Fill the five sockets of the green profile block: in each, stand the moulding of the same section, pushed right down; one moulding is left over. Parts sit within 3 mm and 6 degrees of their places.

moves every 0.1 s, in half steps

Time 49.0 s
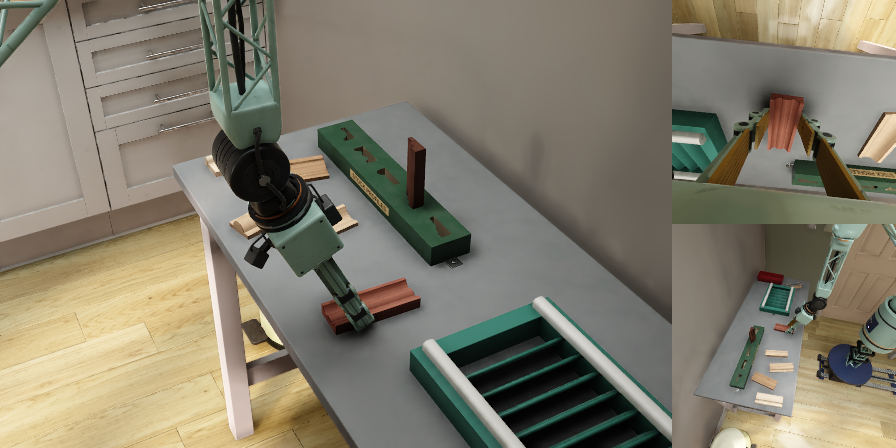C537 R499732510538591517460500591056e458538488

hold
hold
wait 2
R500490500502500499500
R501476502504504498500
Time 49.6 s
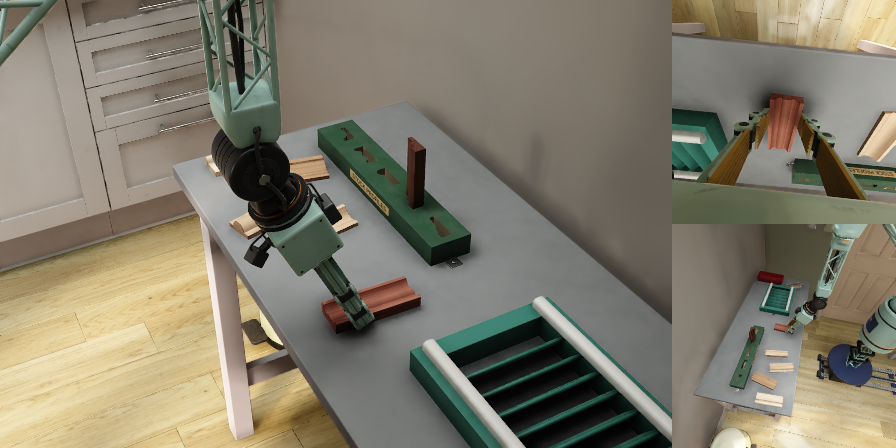C537 R499731511539590518460499592055e458537488

R500454504510516497500
R497436508517530498500
R494418519526544498500
R495408534533552499500
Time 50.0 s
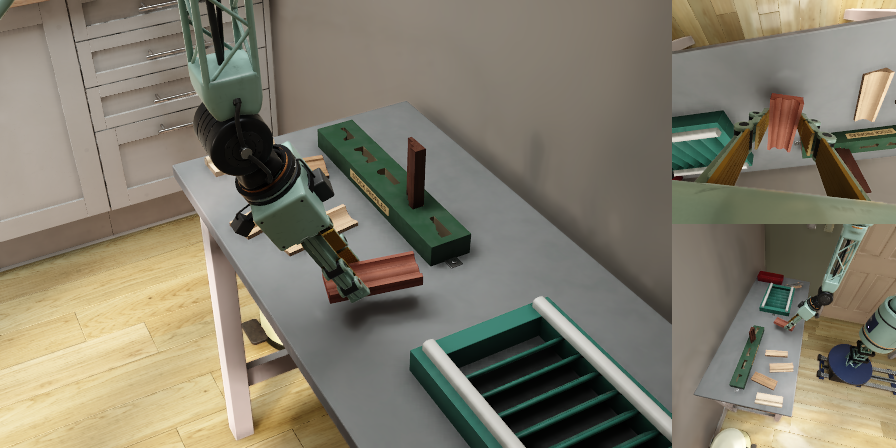C537 R499718513544588520479488597055e451527485

R492408551539556498500
R492412567544556498500
R489424584545552500500
R488438596547550503500
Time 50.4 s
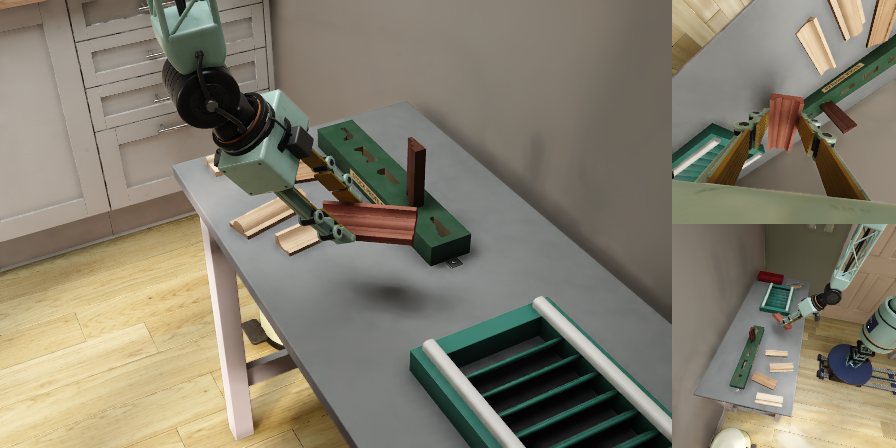C537 R497698529554580527523455586055e436516486

R489452607551548503500
R488464614552546505500
R491474619553544507500
R491482624554544508500
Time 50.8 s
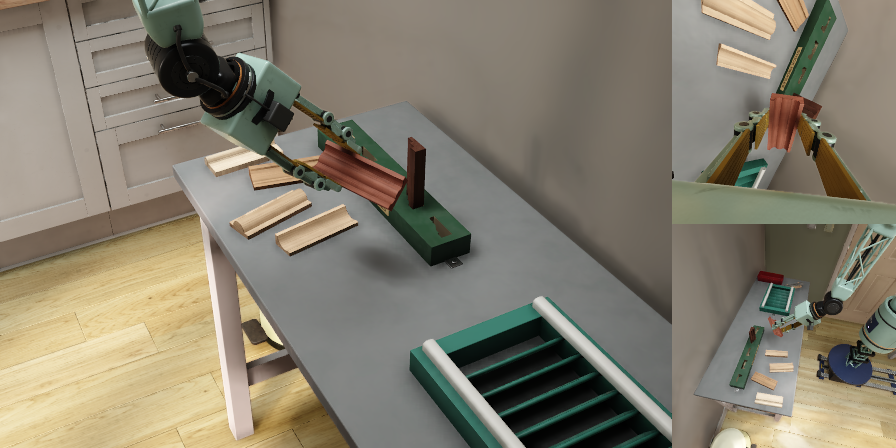C537 R495691553561572534552432551055e425516495

R492490625556542509500
R494498624557542511500
R500506623560542512500
R503510620559542515500
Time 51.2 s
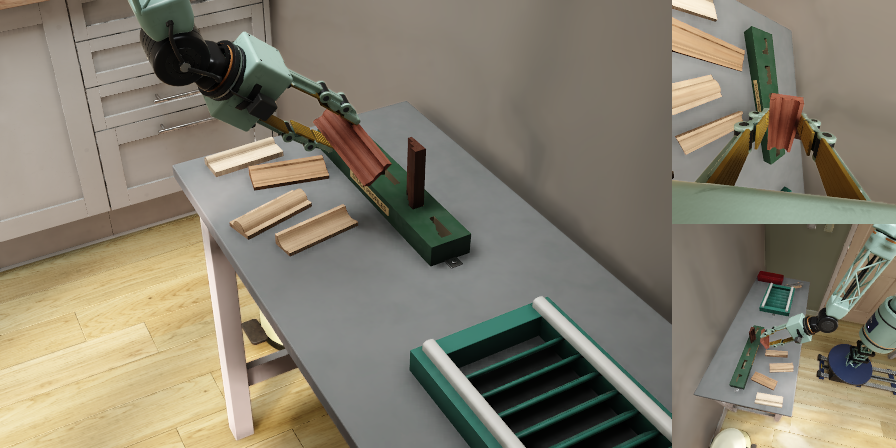C537 R494691579567563540568427500055e419525508

R508514613561540514500
R512516606562540516500
R520520596563540517500
R522520583563540517500
